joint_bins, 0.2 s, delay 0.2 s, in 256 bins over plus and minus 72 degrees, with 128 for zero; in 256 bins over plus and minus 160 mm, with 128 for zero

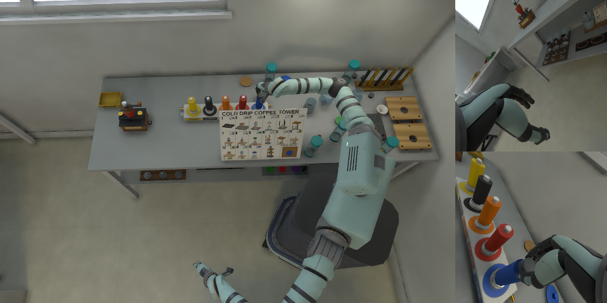R joints 55 67 -35 101 78 -107 105, 580 -360 168, 0 0 -100, 83 -56 0, 22, tips 13 23 104, 18 57 105, 3 58 105. L joints 9 89 -32 98 81 -23 18, 434 492 -3, -1 0 -100, -99 13 1, 51, tips 13 -8 105, 18 -71 106, 4 -71 105. Torso joints 207. Base. Camera 317 466 1419, 19 -35 -92, -88 -47 -1

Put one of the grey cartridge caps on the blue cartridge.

128 128 128 128 128 128 128 22 128 128 128 128 128 128 129 127 128 128 128 128 128 128 128 128 161 128 128 128 128 128 128 128 128 128 128 128 128 128
